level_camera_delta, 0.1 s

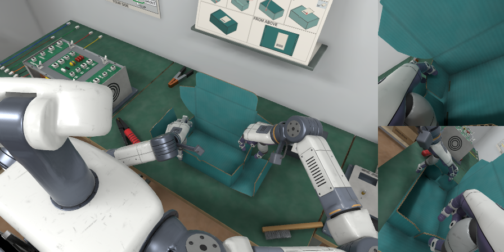R 158 766 527, -5 100 8, -80 -9 59, 18, tips 15 24 124, 15 70 126, 6 44 69, -10 41 62, -21 40 56. L -57 856 641, 6 97 23, -24 24 -94, 96, tips 14 18 119, 21 -115 118, 3 -126 113, -13 -115 117, -28 -112 97. Base. Camera 913, -4 77 64, 100 5 0

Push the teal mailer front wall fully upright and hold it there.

R500494497499500503499t500500500i500499500m500500505r500500502l500500502 L501507500497500501499t501500500i500500500m502506504r500500500l500500499 B500500500
